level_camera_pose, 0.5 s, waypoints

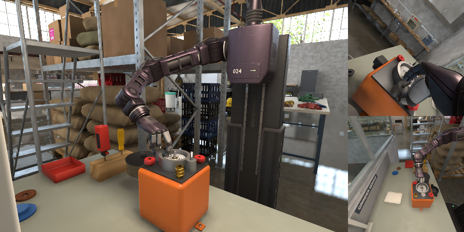R -43 215 554, 12 99 -9, 84 -15 -52, 33, tips 12 17 104, 19 62 106, 5 62 105, -9 36 47, -18 35 43. Base. Camera 409, 0 18 98, 100 0 0
R489554389512599491584485448033t500500500i500500500m500500500r500500500l500500500 B500500500

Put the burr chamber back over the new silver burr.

R490554389512599491584485448043t500496500i500504500m501508500r500498507l500498504
